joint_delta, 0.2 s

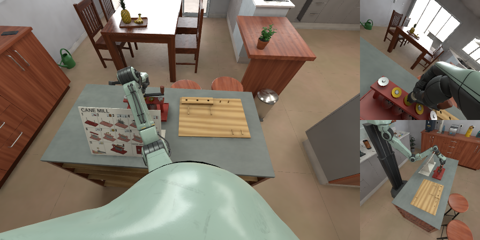R joints -34 35 89 -18 -85 23, 684 359 216, 7 1 -100, 99 12 7, 0, tips 20 52 147, 31 60 149, 7 58 148, -13 48 73. Torso joints 740. Base. Head 11 56. Camera 99 13 849, 55 11 -83, 19 -98 0

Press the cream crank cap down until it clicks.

R501496487500513504501t501508497i498495499m500497498r500500499 B500500500
